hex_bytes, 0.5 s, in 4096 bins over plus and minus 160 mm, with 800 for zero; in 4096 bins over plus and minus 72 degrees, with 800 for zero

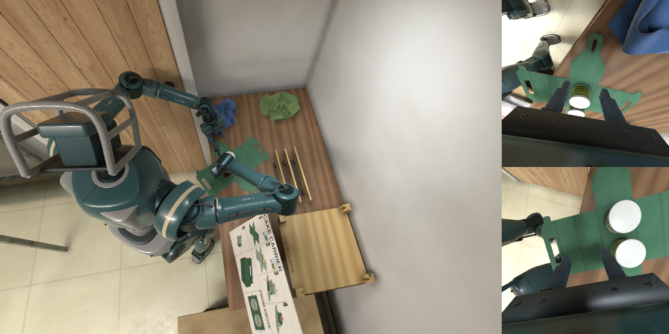R -99 1099 467, -16 96 21, 79 0 61, 55. L -124 1093 639, 19 94 -27, 79 1 61, 56. Base. Camera 1179, 4 91 41, 100 -4 0

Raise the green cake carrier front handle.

7C047390A7FB6767FACED8008008008008008007E7800800800
